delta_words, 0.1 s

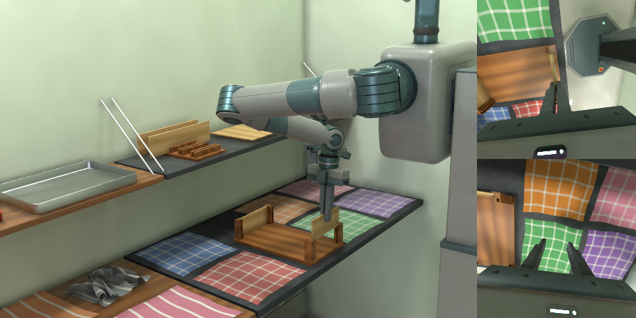R 280 659 2047, 0 100 0, 64 0 77, 55. L 254 684 1707, -6 100 -7, 76 0 -65, 5. Base. Camera 816, -1 27 96, 100 4 0

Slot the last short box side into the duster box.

L down 3 near 1 tipaway 0 close 5 B500500500
